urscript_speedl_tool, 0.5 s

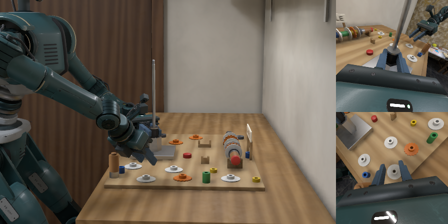R -61 380 1368, 44 71 55, 78 0 -62, 37. L -48 364 1641, 44 13 -89, -90 0 -44, 25. Base. Camera 453, 0 18 98, 100 0 0

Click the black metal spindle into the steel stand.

speedl(in_tool([0.000, 0.000, 0.000, 0.00, 0.00, 0.00]), a=5) # right
rq_move(170) # right
speedl(in_tool([-0.006, 0.001, 0.001, 0.00, 0.00, 0.01]), a=5) # left
rq_move(157) # left
set_base([0.000, 0.000, 0.000])
